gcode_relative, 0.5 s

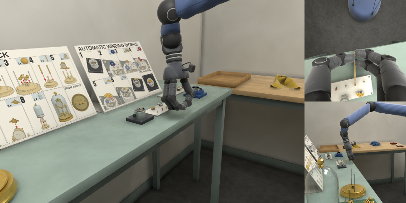R 785 -215 34, -28 8 -96, 5 100 6, 0, tips 0 -12 159, 15 7 160, -15 9 160. Base. Camera 256 433 314, 70 -66 -29, -69 -72 -2

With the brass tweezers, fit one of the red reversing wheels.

G91 G1 X2.5 Y22.0 Z29.3 A0.0 B0.0 C-5.4 S0.0
